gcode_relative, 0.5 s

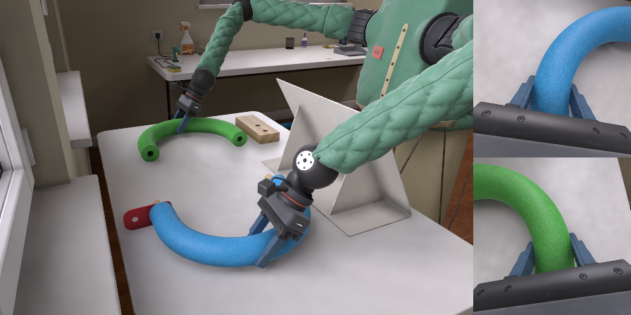R 862 -223 25, 56 13 -82, 22 -98 0, 56. L 804 525 25, 57 3 -82, 5 -100 0, 56. Base. Camera 1000 1052 497, -26 -87 -43, -96 28 0

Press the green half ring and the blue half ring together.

T1 G91 G1 X13.8 Y60.9 Z20.3 A0.0 B0.0 C0.5 S46.3
T2 G91 G1 X0.0 Y0.0 Z0.0 A0.0 B0.0 C0.0 S47.4
M100 (base) 0.0 0.0 0.1
